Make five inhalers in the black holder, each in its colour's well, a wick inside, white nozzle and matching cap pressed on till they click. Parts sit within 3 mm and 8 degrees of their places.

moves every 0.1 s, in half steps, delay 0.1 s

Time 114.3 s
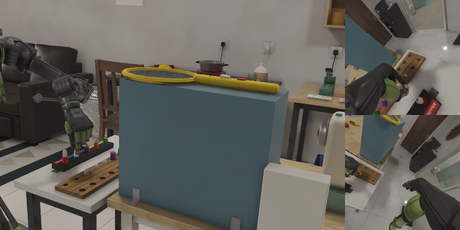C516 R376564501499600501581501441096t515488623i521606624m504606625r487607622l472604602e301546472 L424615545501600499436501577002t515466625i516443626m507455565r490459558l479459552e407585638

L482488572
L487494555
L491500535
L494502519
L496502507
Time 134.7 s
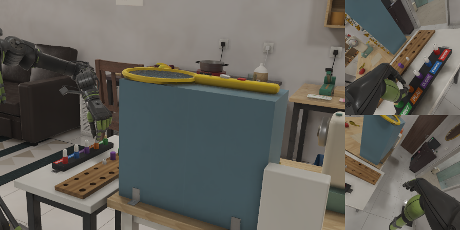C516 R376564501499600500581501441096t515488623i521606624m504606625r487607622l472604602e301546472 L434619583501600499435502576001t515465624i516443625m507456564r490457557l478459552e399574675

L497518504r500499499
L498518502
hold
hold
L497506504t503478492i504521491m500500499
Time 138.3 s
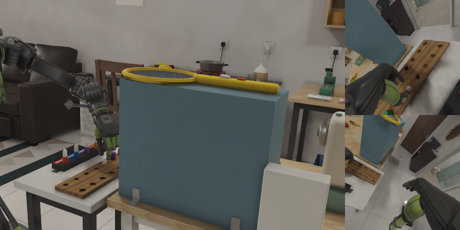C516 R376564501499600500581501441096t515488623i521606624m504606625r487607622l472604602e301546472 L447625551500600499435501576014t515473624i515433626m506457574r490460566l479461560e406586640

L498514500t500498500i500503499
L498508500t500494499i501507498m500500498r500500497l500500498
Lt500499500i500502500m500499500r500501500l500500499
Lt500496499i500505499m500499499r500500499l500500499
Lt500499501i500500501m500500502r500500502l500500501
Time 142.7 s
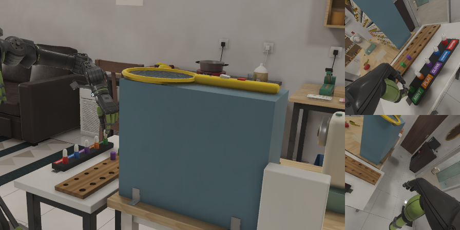C516 R376564501499600500581501441096t515488623i521606624m504606625r487607622l472604602e301546472 L440616596501600499435501576003t515466624i516442625m507455564r490459557l478459552e396566685

L496508501
hold
hold
L498498500
hold
Lt501491497i501510496r500499500l500500501
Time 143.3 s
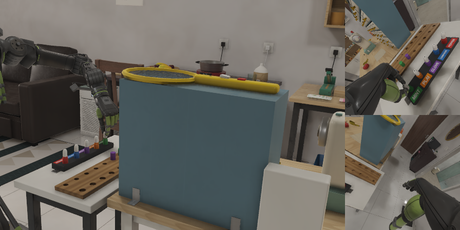C516 R376564501499600500581501441096t515488623i521606624m504606625r487607622l472604602e301546472 L440618596501600499435501576003t515466624i516442625m507455564r490459557l478459552e395566685

L498502500t502482494i503519492m500501501r500499501
L498506500t504472488i506528486r500499500
L498508500t504470487i506528486m500500499r500499499l501500499
L498512500
L498516502l500500499
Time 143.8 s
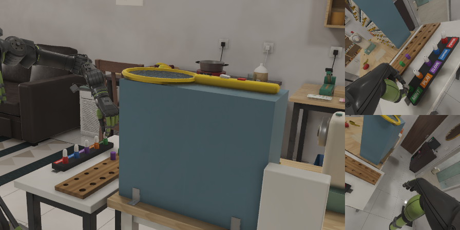C516 R376564501499600500581501441096t515488623i521606624m504606625r487607622l472604602e301546472 L440618596501600499435502576001t515465624i516443625m507456564r490457557l478459552e395567685

L496518501r500499499
L495518503
hold
hold
hold
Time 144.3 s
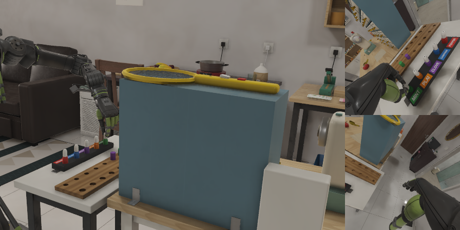C516 R376564501499600500581501441096t515488623i521606624m504606625r487607622l472604602e301546472 L440619595502600498435502576001t515465624i516443625m507455564r490457556l478459551e395567684

L497506504t502485495i503515494
L497498504t501500500i500501500
L498498502t500502500i500498500
L496496501t500501500i500499500
L496484501500498500500t500502500i500498500
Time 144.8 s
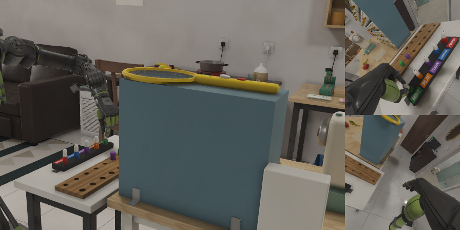C516 R376564501499600500581501441096t515488623i521606624m504606625r487607622l472604602e301546472 L440618596501600499435501576004t515467624i516441625m507455564r490457556l478459551e395567685

L502468500500496500500t500503500i499496500
L525464497500492500500t500511500i499488500m500500502r500502504l500500501
L550470494498490498500t500509500i499490500m500501507r500501504l501502505
L573488492498488498500t500506500r500501505l500501504
L586506491498486500500m499500506r500500502e523522458
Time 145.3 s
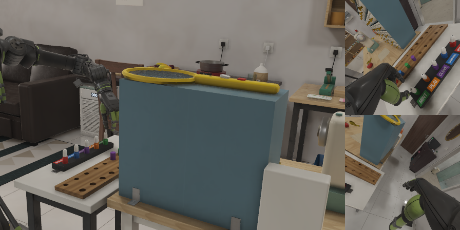C516 R376564501499600500581501441096t515488623i521606624m504606625r487607622l472604602e301546472 L448612595501600498431502572019t515477624i515430625m507456568r490458560l478460554e398569680

L584516490498486498500r500500502l501501503
L573520490500488498500m500500502r500500502
L552524494500492498500m500500502l501501503
L535522497498494498500m500500502r500500502
L516516499498494498500m500500502l500500502
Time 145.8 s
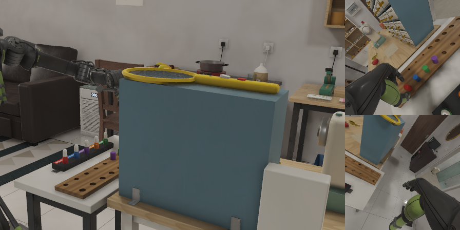C516 R376564501499600500581501441096t515488623i521606624m504606625r487607622l472604602e301546472 L468618594502600498423503564020t515477624i515429625m506456572r490458563l479461558e403574670

L504508499r500501501l500500501
Lr500501501
L498500500
Lr500501501
hold
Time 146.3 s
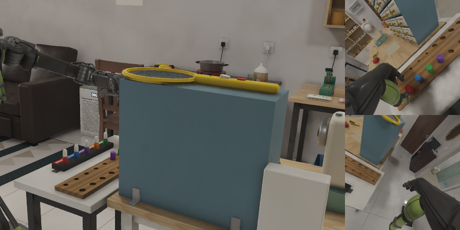C516 R376564501499600500581501441096t515488623i521606624m504606625r487607622l472604602e301546472 L470620593502600497422503562020t515477624i515429625m506456574r490459565l478461560e403575669

hold
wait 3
L496512501t500498500i500502500
L496526501t500494499i500506499m500500498r500500498l500500498
L496526499t500499500i500501500m500500501r500500501l501500500
L498514500t500495499i500505499m500500499r500500499l501500499
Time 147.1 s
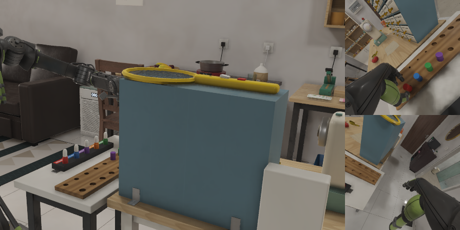C516 R376564501499600500581501441096t515488623i521606624m504606625r487607622l472604602e301546472 L469624594502600497422503563015t515474624i515432625m506456573r490460565l478461559e402576669

L498506500t500501500i500500501m500500501r500500501l500500501
Lt500496499i500505499m500500499r500500499l500499499
Lt500503501i500498501m500500501r500500501l500500501
Lt500497500i500503499m499500500r499500500l501500500
Lt500499501i500502501m500500501r500500501l500500501
Lt500496500i500504500
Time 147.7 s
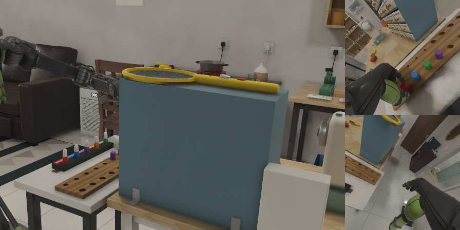C516 R376564501499600500581501441096t515488623i521606624m504606625r487607622l472604602e301546472 L469626593502600497422503563012t515473624i515434625m506457573r490460565l479461559e402577669

Lt500497500i500503500
Lt500496500i500505500
Li500505500
Lt500499500i500502500
Lt500495498i501505498m500500498r500500498l501500498
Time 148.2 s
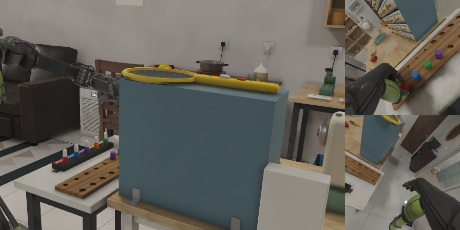C516 R376564501499600500581501441096t515488623i521606624m504606625r487607622l472604602e301546472 L469626593502600497422504563007t515470625i515438626m507457574r490460566l478461560e402577669

L498496502t500493498i501506498m500500497r500500497
L498486502t500491498i501508498l501500497
L495472497m500500497r500500497
L484456489500500498500m500500497r500500497l500500498
L468446475t501492498m500500497l500500498
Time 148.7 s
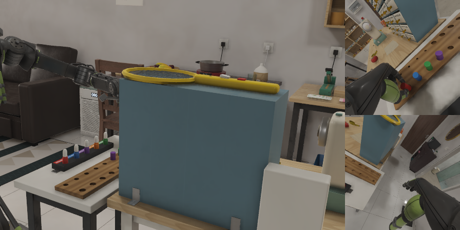C516 R376564501499600500581501441096t515488623i521606624m504606625r487607622l472604602e301546472 L469622593503600498422504563006t515469624i515439626m507456570r490460562l479461557e402575669

L451446460m500500497r500500497l500500498
L435454446
L426464440m500500497r500499498l500499498
L423472438
L421478435
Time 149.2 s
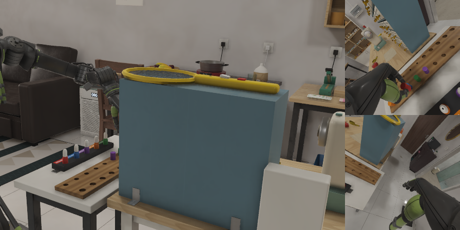C516 R376564501499600500581501441096t515488623i521606624m504606625r487607622l472604602e301546472 L456611582503600498422504563006t515469624i515439626m507456567r490460559l479460554e404575666

L421480435m500499499r500499499l500499499
L421484435e513514445
L421490435e512514441
L421492435
L423494438
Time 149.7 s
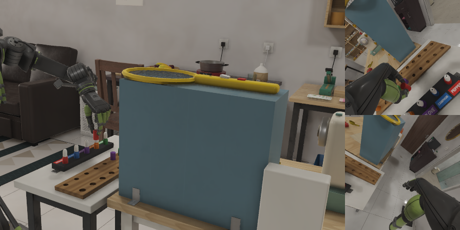C516 R376564501499600500581501441096t515488623i521606624m504606625r487607622l472604602e301546472 L433607562503600498422504563007t515469624i515439626m507455565r490458558l478459552e407581649

L428498441
L433502446
L449506459
L465508473
L478508485
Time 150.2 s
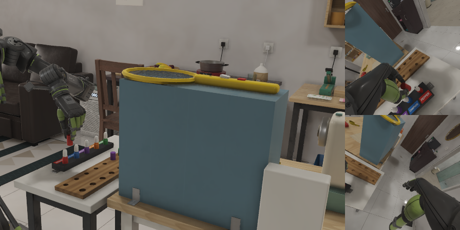C516 R376564501499600500581501441096t515488623i521606624m504606625r487607622l472604602e301546472 L417608548503600498422503563007t515469624i515439626m507455565r490458558l478459552e407585636

L489506494
hold
hold
hold
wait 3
L498506502t502485496i502515495
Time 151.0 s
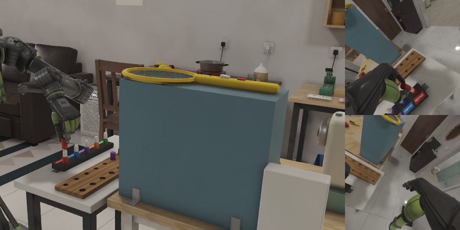C516 R376564501499600500581501441096t515488623i521606624m504606625r487607622l472604602e301546472 L414609546502600498422503563007t515469624i515439626m507455565r490458558l478459552e406586633

L498514500t503476491i504524490
L498524500t504471488i506529486r499499499
L498528500m500500499l500500499
L500526502t505471488i502530486m500500498r499499498
L500520502i505529487l500499499
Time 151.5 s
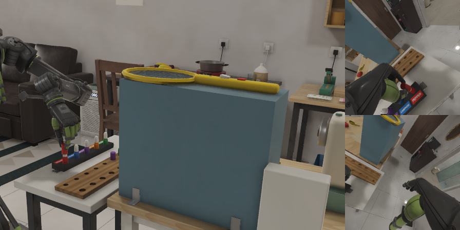C516 R376564501499600500581501441096t515488623i521606624m504606625r487607622l472604602e301546472 L414616545502600498422503563005t515467624i516440625m507455564r490458557l478459552e405589635

L500514502
L498510502
L498508500
L498510502
L498512502
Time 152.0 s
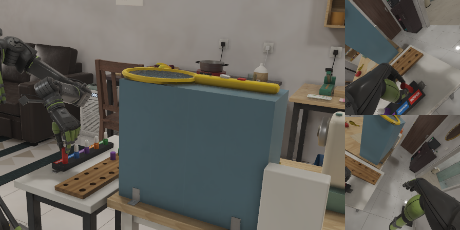C516 R376564501499600500581501441096t515488623i521606624m504606625r487607622l472604602e301546472 L414618545503600497422504563005t515467624i515440626m507455563r489457556l478458551e404590635

L500514502
L500514502
hold
L497512504
hold
Lt504477492i504522491
L497504504t501492498i501508498
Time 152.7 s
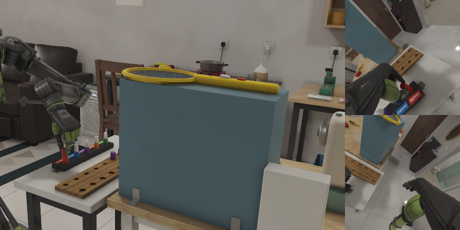C516 R376564501499600500581501441096t515488623i521606624m504606625r487607622l472604602e301546472 L414619545503600497422504563005t515467624i515440626m507455563r489457556l478458551e404590635

L497498504t500501500i500499500
Lt500503500i500497500e504494501
L498496502t500500499i500500499
L498480502t500501500i500499500
L501464504t500508500i499491500m500500502r500501502l500501501
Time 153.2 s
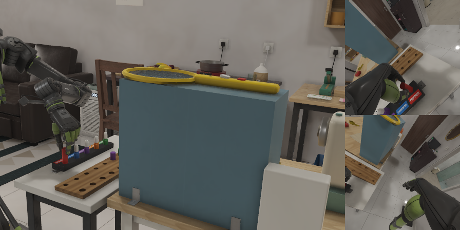C516 R376564501499600501581501441096t515488623i521606624m504606625r487607622l472604602e301546472 L414618546502600498422503563009t515470624i515437625m507455563r489457556l478458551e405589635

L521462518t500510500i499489500m500500504r500500504l501502503
L544468535t501507500i500493500m500501504r500501504l501502506
L562480547t500502500m499502508r500502506l501501503
L573494553i500501500m499501507r500502505
L576502558t500499500m499500506r500501504l500500502
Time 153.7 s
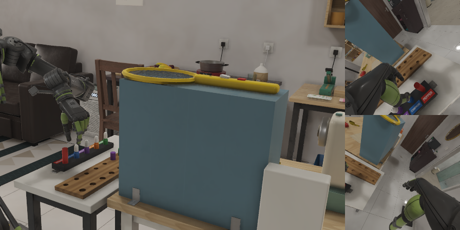C516 R376564501499600500581501441096t515488623i521606624m504606625r487607622l472604602e301546472 L425611554503600498422503563021t515478624i515428626m506457570r490459562l478460556e407584645

L576506558m500500502e500476559
L575510556m500499502r500500502
L573512555l500500502
L575514556
L573514555l501500501
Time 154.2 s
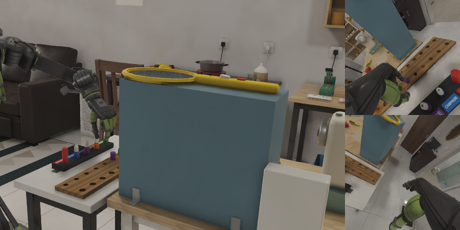C516 R376564501499600500581501441096t515488623i521606624m504606625r487607622l472604602e301546472 L444613568502600498422503563020t515478624i515428626m506457574r490460566l478460558e406579657

L567516552
L560516545l501501501
L546514534
L532512525
L516508513
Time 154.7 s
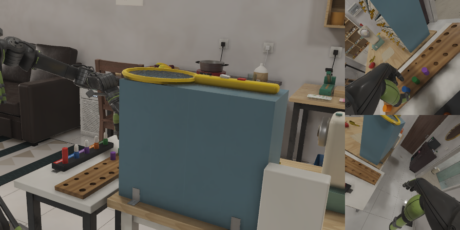C516 R376564501499600500581501441096t515488623i521606624m504606625r487607622l472604602e301546472 L462618582503600498422503563020t515478624i515428626m506456574r490460566l479461560e405577664

L505506505
L500502502
hold
hold
hold
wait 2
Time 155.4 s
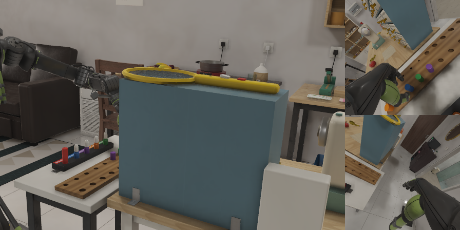C516 R376564501499600500581501441096t515488623i521606624m504606625r487607622l472604602e301546472 L464620583503600498422504563020t515478624i515428626m506456574r490460566l479461560e404577664

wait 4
L498514498t500498500i500504499
L498528498t500494499i501508498m500500498r500499498l500500498
L498528498t500499500i500503500m500501500r501500500l500500499
L498516500t500496499i500505499m500500499r500500499l500500499
Lt500501500i500499500m500500501r500500501l500500501
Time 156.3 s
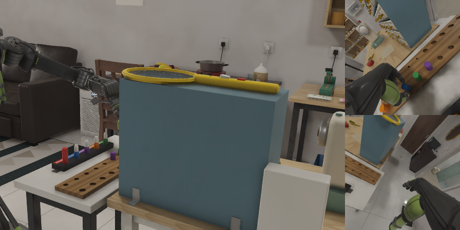C516 R376564501499600500581501441096t515488623i521606624m504606625r487607622l472604602e301546472 L464626583503600498422504563015t515474624i515433625m506457574r490460565l479461559e404580663

L498500500t501495499i501504499m500499499r500500499l500500499
L498498500t500501501i500499501m500500501r500500501l500500501
Lt500497500i500504500m500500499r500500499l501500499
Lt499498501i499501501m500500501r500500501l501500501
Lt500496500i500503500
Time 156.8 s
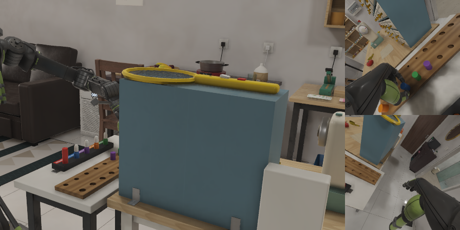C516 R376564501499600500581501441096t515488623i521606624m504606625r487607622l472604602e301546472 L464626583503600498422504563010t515471624i516436625m506457573r490460565l479461559e404580663

Li500503500l500500501
Lt500496500i500504500
Li500504500
Lt500498499i500502499
Lt501494498i501506498m500500497r500500497l500500498
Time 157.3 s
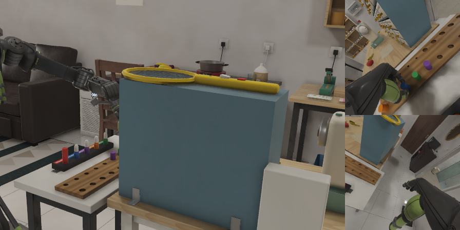C516 R376564501499600500581501441096t515488623i521606624m504606625r487607622l472604602e301546472 L464626583503600498422504563007t515469625i515438626m506456574r490460566l479461560e404580663

L498492502l501500497
L498480502t501493498i501506498m500500497r500500497
L487468493m500500497r500500497l501499497
L467462483m500500497r500500497
L445458471m500500497l500500498e505490497
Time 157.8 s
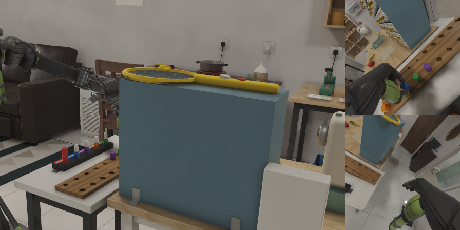C516 R376564501499600500581501441096t515488623i521606624m504606625r487607622l472604602e301546472 L461621581503600498422504563006t515468624i516438625m506456569r490460561l479460555e404578664

L430458464t500494499m500500497r500500497l500500498e506492491
L421462458
L417466455m500500497r500499498l500499498
L417468455
L417470457
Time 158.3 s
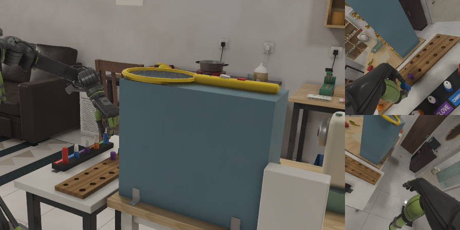C516 R376564501499600500581501441096t515488623i521606624m504606625r487607622l472604602e301546472 L440611569503600498422504563007t515469624i516438625m506456565r490459558l479460553e405579659

L419476457m500499499r499499499l500499499
L424482460
L437490467
L454500476
L470506486
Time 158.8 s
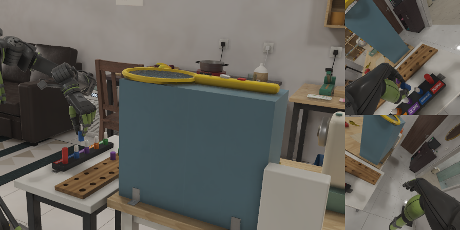C516 R376564501499600500581501441096t515488623i521606624m504606625r487607622l472604602e301546472 L422608559503600498422504563007t515468624i516438625m507455564r490459558l478459552e407583649

L485508493
L495506497
L498502500
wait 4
L500498502
hold
hold
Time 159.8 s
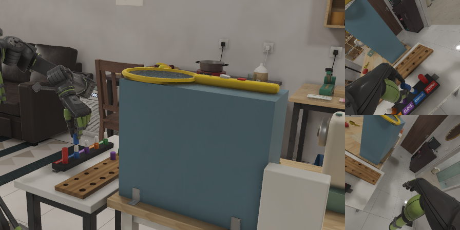C516 R376564501499600500581501441096t515488623i521606624m504606625r487607622l472604602e301546472 L421610558502600498422503563007t515468624i516438625m507455564r490459558l478459552e406584648

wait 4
L498504502t501486496i502513497m500501501l500500501
L496512501t503476491i504522492r500499500
L496522501t503472488i505527488m500500499l501500500
L498528500t503472488r500499499e497506505
L498526500i503528487l500500499
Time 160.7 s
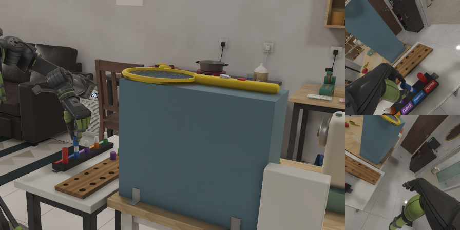C516 R376564501499600500581501441096t515488623i521606624m504606625r487607622l472604602e301546472 L420613558502600498422503563004t514466624i517439625m507456564r490458558l478459552e405585649

L500520502r500499498
L498516502t504472488m500500499
L498512500
L498508500
L498508502
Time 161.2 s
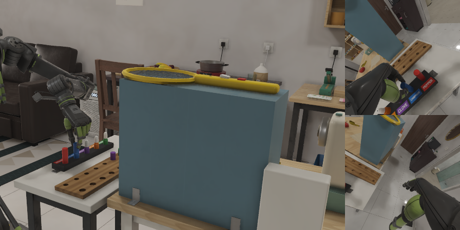C516 R376564501499600500581501441096t515488623i521606624m504606625r487607622l472604602e301546472 L420618558503600498422504563005t514466624i516439625m507455563r490457556l478459551e404587649

L498512502
L500514502
hold
L498512502502498500500
hold
